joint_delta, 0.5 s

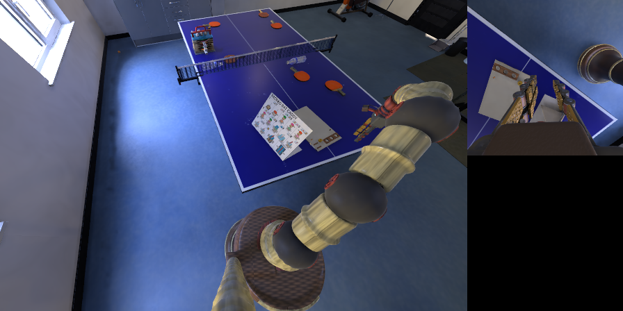R joints 47 36 20 61 0 63 77, 528 -541 336, 0 -1 -100, -83 56 0, 35. Torso joints 324. Base. Head -3 60. Camera 43 179 1039, 49 -2 -87, -5 -100 0

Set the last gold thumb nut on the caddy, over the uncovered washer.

R500496502504500498500500 B525394613
